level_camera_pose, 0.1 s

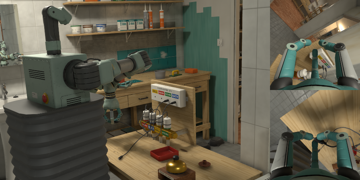R -157 540 1701, 1 100 1, 90 -1 -43, 12, tips 0 -15 132, 13 7 131, -12 7 131. L -57 343 1922, 91 0 41, 0 -100 0, 25, tips 0 21 147, 18 -10 147, -18 -10 147. Base. Camera 662, -1 20 98, 100 6 0
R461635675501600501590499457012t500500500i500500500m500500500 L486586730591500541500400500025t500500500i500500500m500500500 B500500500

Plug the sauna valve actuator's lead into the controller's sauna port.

R461615675502600501561499421000t500503498i494498497m506497496
